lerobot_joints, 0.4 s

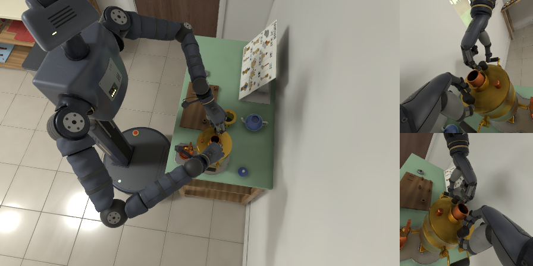R joints 46 46 -58 100 75 -46 -20, 541 -112 254, 11 17 -98, 50 84 20, 29, tips 15 25 124, 24 68 125, 7 69 126, -10 40 65, -22 40 58. L joints 54 35 -75 106 35 -49 35, 535 13 253, 15 -14 -98, -73 65 -20, 30, tips 15 -25 124, 24 -70 126, 6 -70 126, -10 -41 60, -22 -41 53. Torso joints 825. Base. Camera 542 -484 1313, -7 40 -92, 98 19 1
{"right_j1.pos": 45.6, "right_j2.pos": 45.5, "right_j3.pos": -58.2, "right_j4.pos": 100.0, "right_j5.pos": 75.0, "right_j6.pos": -45.5, "right_j7.pos": -19.9, "right_grip.pos": 30, "right_thumb_x.pos": 15.0, "right_thumb_y.pos": 25.1, "right_thumb_z.pos": 124.2, "right_index_x.pos": 23.8, "right_index_y.pos": 68.4, "right_index_z.pos": 125.3, "right_middle_x.pos": 6.6, "right_middle_y.pos": 69.1, "right_middle_z.pos": 125.6, "right_ring_x.pos": -10.0, "right_ring_y.pos": 40.2, "right_ring_z.pos": 65.4, "right_little_x.pos": -21.9, "right_little_y.pos": 39.6, "right_little_z.pos": 58.4, "left_j1.pos": 54.2, "left_j2.pos": 34.9, "left_j3.pos": -75.0, "left_j4.pos": 106.2, "left_j5.pos": 35.1, "left_j6.pos": -48.6, "left_j7.pos": 35.1, "left_grip.pos": 31, "left_thumb_x.pos": 14.6, "left_thumb_y.pos": -25.1, "left_thumb_z.pos": 124.1, "left_index_x.pos": 24.5, "left_index_y.pos": -69.9, "left_index_z.pos": 126.0, "left_middle_x.pos": 6.3, "left_middle_y.pos": -70.3, "left_middle_z.pos": 125.7, "left_ring_x.pos": -9.9, "left_ring_y.pos": -41.4, "left_ring_z.pos": 59.6, "left_little_x.pos": -21.9, "left_little_y.pos": -40.6, "left_little_z.pos": 53.4, "t1.pos": 824.9, "forward.pos": 0.0, "left.pos": 0.0, "turn_left.pos": 0.0}

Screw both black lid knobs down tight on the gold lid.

{"right_j1.pos": 54.3, "right_j2.pos": 33.9, "right_j3.pos": -57.8, "right_j4.pos": 73.4, "right_j5.pos": 106.1, "right_j6.pos": -74.1, "right_j7.pos": -74.7, "right_grip.pos": 30, "right_thumb_x.pos": 15.2, "right_thumb_y.pos": 25.1, "right_thumb_z.pos": 124.2, "right_index_x.pos": 24.0, "right_index_y.pos": 68.8, "right_index_z.pos": 125.2, "right_middle_x.pos": 6.7, "right_middle_y.pos": 69.1, "right_middle_z.pos": 125.7, "right_ring_x.pos": -10.0, "right_ring_y.pos": 40.3, "right_ring_z.pos": 65.6, "right_little_x.pos": -21.7, "right_little_y.pos": 39.7, "right_little_z.pos": 58.9, "left_j1.pos": 44.8, "left_j2.pos": 20.3, "left_j3.pos": -68.8, "left_j4.pos": 107.4, "left_j5.pos": 3.9, "left_j6.pos": -85.4, "left_j7.pos": 68.2, "left_grip.pos": 30, "left_thumb_x.pos": 14.6, "left_thumb_y.pos": -25.5, "left_thumb_z.pos": 124.2, "left_index_x.pos": 24.5, "left_index_y.pos": -70.0, "left_index_z.pos": 125.9, "left_middle_x.pos": 6.3, "left_middle_y.pos": -68.3, "left_middle_z.pos": 125.5, "left_ring_x.pos": -10.0, "left_ring_y.pos": -41.3, "left_ring_z.pos": 59.8, "left_little_x.pos": -21.0, "left_little_y.pos": -40.4, "left_little_z.pos": 54.8, "t1.pos": 824.9, "forward.pos": 0.0, "left.pos": 0.0, "turn_left.pos": 0.0}
